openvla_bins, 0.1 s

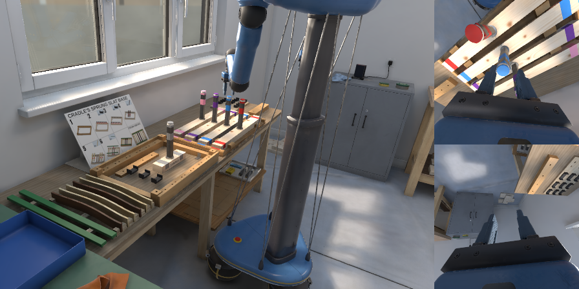R 547 -484 2097, 3 51 86, -99 -13 11, 44. L 69 -312 2001, -8 90 43, -95 6 -31, 42. Base. Camera 790, 7 -91 -41

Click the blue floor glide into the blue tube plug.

128 128 128 128 128 128 118 115 128 116 133 117 130 223 128 128 128
